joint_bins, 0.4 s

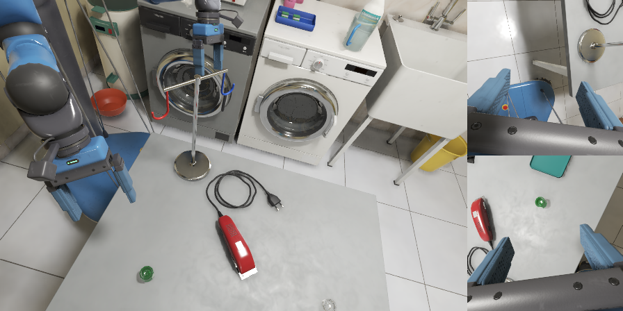R joints 41 -9 121 4 -83 -163, 385 -466 185, 41 -28 -87, -80 -56 -20, 94. L joints -19 -3 117 16 -95 -172, 434 32 184, 21 -36 -91, -29 -91 29, 94. Torso joints 793. Base. Camera 615 -648 675, -4 62 -79, 96 25 15

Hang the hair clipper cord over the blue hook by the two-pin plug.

129 128 127 129 128 127 255 127 128 128 127 128 129 255 128 184 201 79
